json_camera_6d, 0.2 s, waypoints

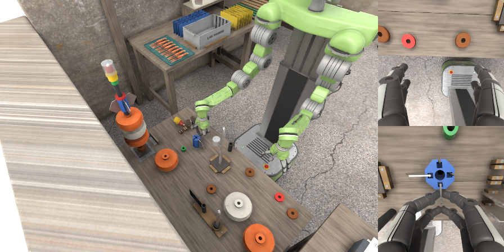R 91 48 1446, 5 63 77, -63 -57 52, 0, tips 18 -6 146, 18 7 147, -18 5 146, -18 -6 146. L 476 200 1197, 6 63 77, -62 -58 52, 126, tips 18 74 147, 18 -74 147, -18 -74 147, -18 74 147. Base. Camera 1235, -6 -63 -77
{"right": {"position": [0.091, 0.048, 1.446], "rotation": [-0.771, 0.518, -0.372, -0.635, -0.573, 0.518], "gripper": 0.000, "thumb": [0.018, -0.006, 0.146], "index": [0.018, 0.007, 0.147], "middle": [-0.018, 0.005, 0.146], "ring": [-0.018, -0.006, 0.146]}, "left": {"position": [0.476, 0.200, 1.197], "rotation": [-0.781, 0.510, -0.361, -0.622, -0.582, 0.524], "gripper": 0.126, "thumb": [0.018, 0.074, 0.147], "index": [0.018, -0.074, 0.147], "middle": [-0.018, -0.074, 0.147], "ring": [-0.018, 0.074, 0.147]}, "base": [0.000, 0.000, 0.000]}

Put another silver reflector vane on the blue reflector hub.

{"right": {"position": [0.091, 0.049, 1.445], "rotation": [-0.771, 0.516, -0.374, -0.635, -0.574, 0.517], "gripper": 0.000, "thumb": [0.018, 0.005, 0.141], "index": [0.018, -0.008, 0.140], "middle": [-0.018, -0.008, 0.140], "ring": [-0.018, 0.007, 0.139]}, "left": {"position": [0.476, 0.200, 1.197], "rotation": [-0.781, 0.510, -0.360, -0.622, -0.581, 0.525], "gripper": 0.126, "thumb": [0.018, 0.074, 0.147], "index": [0.018, -0.074, 0.147], "middle": [-0.018, -0.074, 0.147], "ring": [-0.018, 0.074, 0.147]}, "base": [0.000, 0.000, 0.000]}
